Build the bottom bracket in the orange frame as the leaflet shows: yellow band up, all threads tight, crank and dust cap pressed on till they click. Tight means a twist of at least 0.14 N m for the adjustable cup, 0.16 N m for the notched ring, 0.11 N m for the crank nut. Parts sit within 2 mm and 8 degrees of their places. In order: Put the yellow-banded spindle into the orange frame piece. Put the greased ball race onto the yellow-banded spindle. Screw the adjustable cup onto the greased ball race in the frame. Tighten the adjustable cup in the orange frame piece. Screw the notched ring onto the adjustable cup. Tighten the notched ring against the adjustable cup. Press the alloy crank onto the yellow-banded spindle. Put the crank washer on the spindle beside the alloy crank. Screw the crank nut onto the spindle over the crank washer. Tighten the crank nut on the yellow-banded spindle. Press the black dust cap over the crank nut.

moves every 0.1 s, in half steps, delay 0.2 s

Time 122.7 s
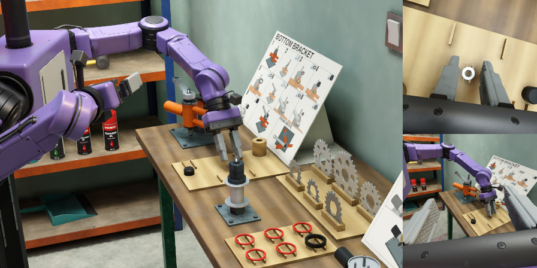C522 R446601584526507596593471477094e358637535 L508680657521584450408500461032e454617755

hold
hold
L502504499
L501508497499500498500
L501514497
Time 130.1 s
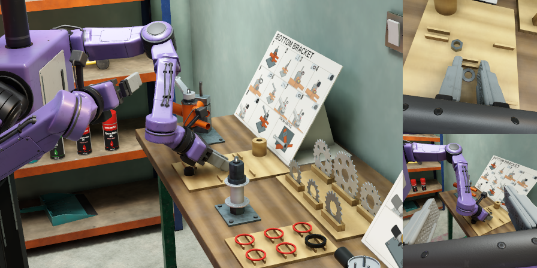C522 R446601584526507596593471477094e358637535 L505684659575561524530500405024e460614721

L500502500501500502496
hold
hold
hold
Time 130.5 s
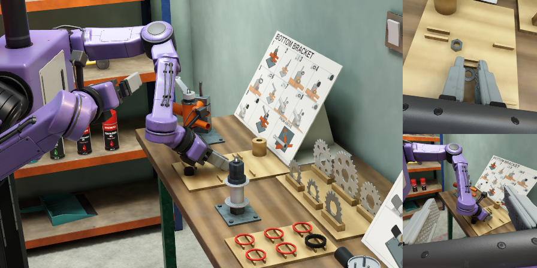C522 R446601584526507596593471477094e358637535 L505684658575561524530500405019e460614721

L499494503498502501496
L497484507498508501500
L495462518500520500500
L489440528500534500500
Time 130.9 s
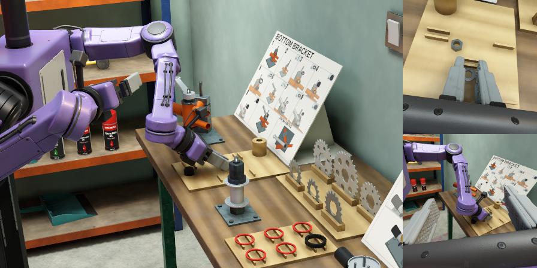C522 R446601584526507596593471477094e358637535 L505684659575562523529500404019e460614722

L483422544500552500500
L476410556500566500500
L472404563500574500500
L465402565500578500500
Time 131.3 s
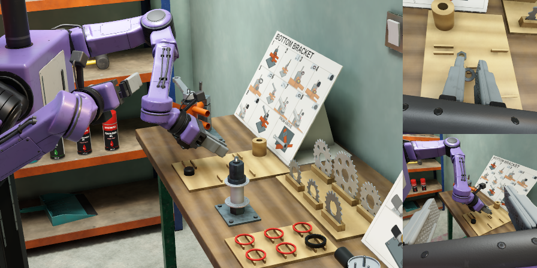C522 R446601584526507596593471477094e358637535 L503674664578562506508500400019e459608734

L462402567500580500500
L460406571500582500500
L459412574500580500500
L458420575497578499500
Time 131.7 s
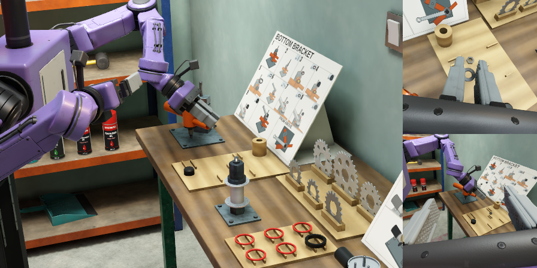C522 R446601584526507596593471477094e358637535 L496656677571563468458501409019e440604775

L457432577496574500500
L458444579496572500500
L457458582496568500500
L456476583497568499500
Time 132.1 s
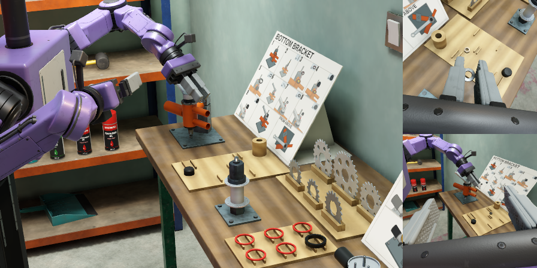C522 R446601584526507596593471477094e358637535 L490645688553563444427501432019e421608790

L459490574497560499500
L466500558497548499500
L477504538497532499500
L490504521498518501500
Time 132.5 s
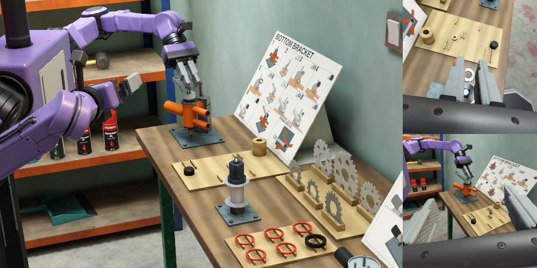C522 R446601584526507596593471477094e358637535 L482641703528562426406501465019e403617797

hold
hold
hold
hold
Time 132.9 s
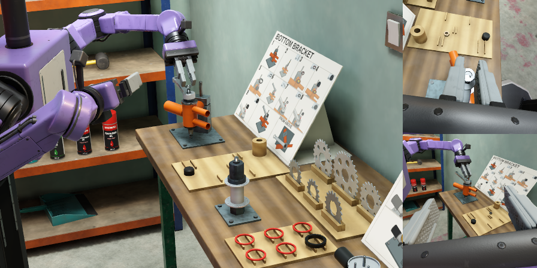C522 R446601584526507596593471477094e358637535 L480642705522561424404500473019e402618797

L498504501
L498508501
L499516503
L501522502
L501522502
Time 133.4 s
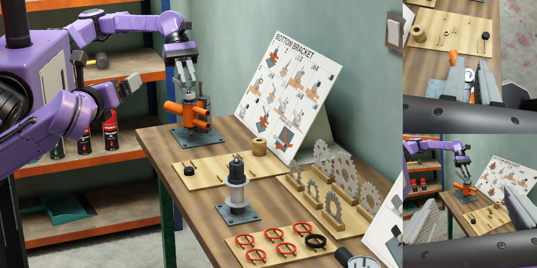C522 R446601584526507596593471477094e358637535 L480643705522561424404500473019e402618797

L500516500
hold
L500504500
hold
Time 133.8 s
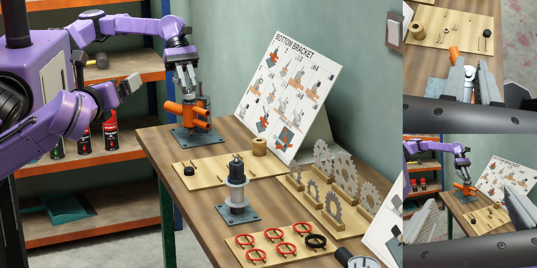C522 R446601584526507596593471477094e358637535 L480646705522561424404500473019e401619797

hold
hold
L500500500500500500514
hold
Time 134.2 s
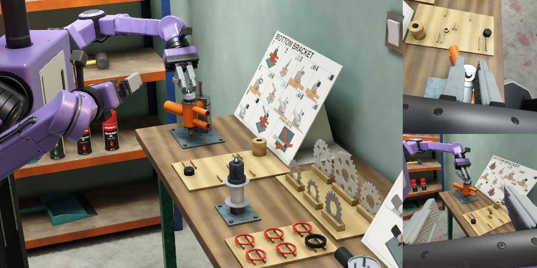C522 R446601584526507596593471477094e358637535 L480646706522561424404500473019e401619797

hold
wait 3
L504494495503492501500
L512490490507480503500
L529490474514456507500
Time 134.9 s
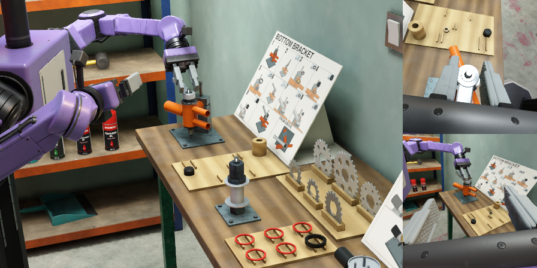C522 R446601584526507596593471477094e358637535 L480646706522561424404500473033e402619797

L543496463522432512495
L552504455525412517500
L556512450526402519500
L558524449522392524500e640408415
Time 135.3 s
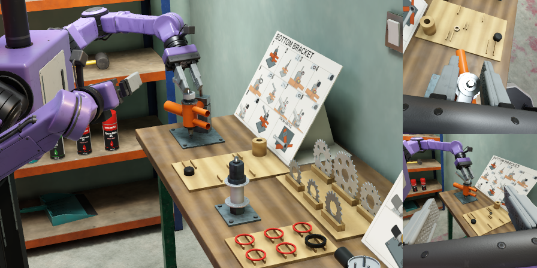C522 R446601584526507596593471477094e358637535 L485646701537570438415499448028e410613795

L556536447521384529500e656404376
L555546446515376535500
L550554442510372538500
L542560440503370541500
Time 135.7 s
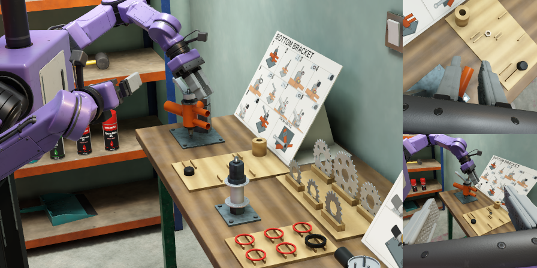C522 R446601584526507596593471477094e358637535 L494649694550582472453498412028e428601784

L537564439495370541500
L533568436485372540500
L533570434479372537500
L532568432473376532500
